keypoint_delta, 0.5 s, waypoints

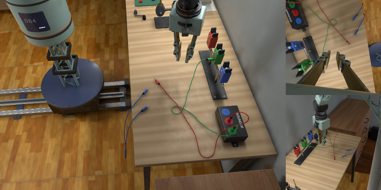R 164 749 720, 5 100 3, -94 4 34, 28. Camera 920, -2 82 57, 100 2 0

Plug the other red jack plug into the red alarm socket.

R450555478485501537482497481
